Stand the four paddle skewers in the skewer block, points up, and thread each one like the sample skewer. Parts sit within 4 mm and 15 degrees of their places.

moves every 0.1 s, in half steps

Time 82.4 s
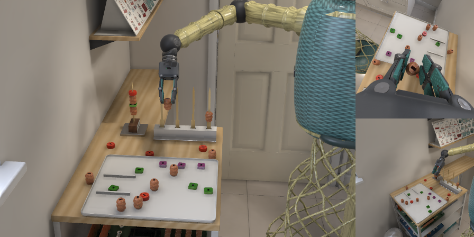C525 R488692706496579438400499506032e573632827

R559470585502474498500
R559472585502474498500
R559476585500474498500
R561478585500476498500
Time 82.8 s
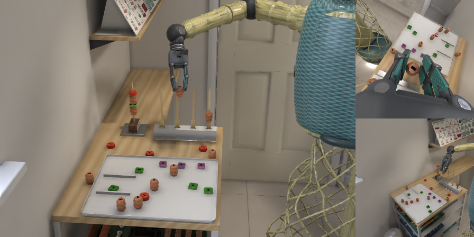C525 R501687724507579439401499487032e588631837

R559482583500476500500e569504533
R554488578500478500500
R543498560502482498500
R527502540502488498500
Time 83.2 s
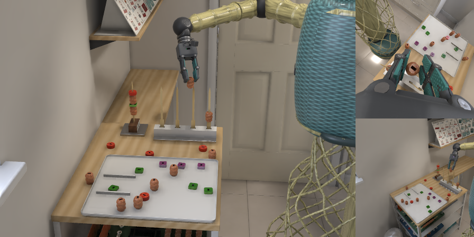C525 R512684741516579441404499473032e601631843

R513500518
hold
hold
hold
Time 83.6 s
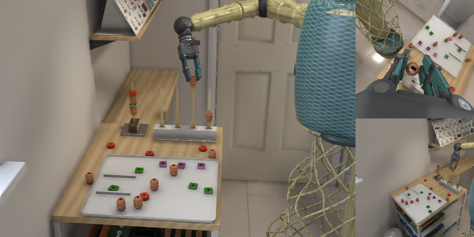C525 R514684743518579441404500470032e603630843

R504500522500498500500
R507502539
R506508537
R506516523
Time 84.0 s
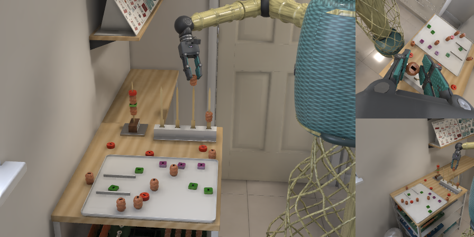C525 R515685749519579441405500470032e607630845

R502522510
R500528500
R500536498500500500500
R500546498
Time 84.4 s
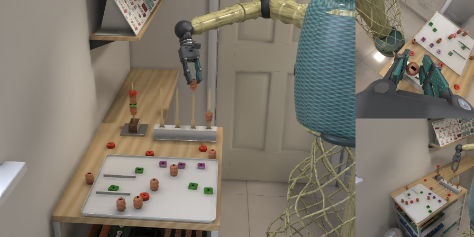C525 R515691751519579441405500469032e607632845

R500564498
R499580496
R499588494e495538495
R499590494
